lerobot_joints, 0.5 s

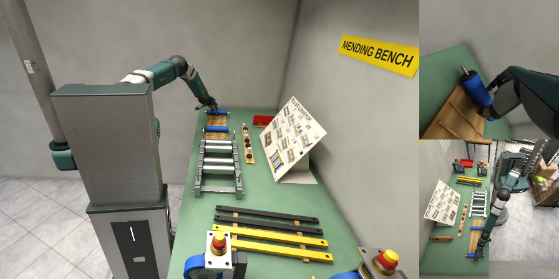R joints 33 75 63 -18 -30, 714 -432 44, 19 -48 -86, 95 -15 29, 27, tips 15 17 124, 16 76 125, 6 43 74. Torso joints 750. Base. Camera -685 -223 654, 85 -10 -52, -10 -99 2
{"j1.pos": 33.2, "j2.pos": 75.0, "j3.pos": 63.3, "j4.pos": -17.5, "j5.pos": -29.7, "grip.pos": 28, "thumb_x.pos": 14.6, "thumb_y.pos": 17.4, "thumb_z.pos": 124.1, "index_x.pos": 15.5, "index_y.pos": 75.6, "index_z.pos": 125.2, "middle_x.pos": 6.0, "middle_y.pos": 43.2, "middle_z.pos": 74.1, "t1.pos": 750.2, "forward.pos": 0.0, "left.pos": 0.0, "turn_left.pos": 0.0}

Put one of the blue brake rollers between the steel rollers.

{"j1.pos": 33.4, "j2.pos": 76.9, "j3.pos": 60.6, "j4.pos": -16.9, "j5.pos": -29.6, "grip.pos": 7, "thumb_x.pos": 16.1, "thumb_y.pos": 27.5, "thumb_z.pos": 123.2, "index_x.pos": 16.3, "index_y.pos": 65.8, "index_z.pos": 124.3, "middle_x.pos": 5.8, "middle_y.pos": 43.8, "middle_z.pos": 73.6, "t1.pos": 750.2, "forward.pos": 0.0, "left.pos": 0.0, "turn_left.pos": 0.0}
